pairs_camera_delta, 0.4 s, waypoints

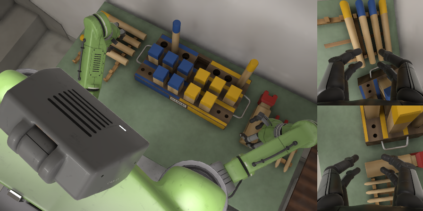R 342 96 1098, -36 5 93, 63 -72 28, 52, tips 18 -34 146, 18 34 146, -18 34 146, -18 -34 146. L -186 -271 1209, 5 -5 100, 70 -71 -7, 38, tips 19 27 146, 18 -27 147, -18 -27 147, -18 27 147. Base. Camera 1199, -2 -31 -95

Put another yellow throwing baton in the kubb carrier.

R: position x=+0 y=+0 z=+0 rotation rx=-0.1 ry=+0.0 rz=+0.0 grip=+1 thumb thumb_x=+0 thumb_y=+1 thumb_z=+0 index index_x=+0 index_y=+0 index_z=+0 middle middle_x=+0 middle_y=+0 middle_z=+0 ring ring_x=+0 ring_y=+0 ring_z=+0 | L: position x=-90 y=-14 z=+41 rotation rx=-11.8 ry=+1.9 rz=-11.3 grip=+1 thumb thumb_x=+0 thumb_y=+0 thumb_z=+0 index index_x=+0 index_y=+0 index_z=+0 middle middle_x=+0 middle_y=+0 middle_z=+0 ring ring_x=+0 ring_y=+0 ring_z=+0 | base forward=+0 left=+0 turn_left=+0.0
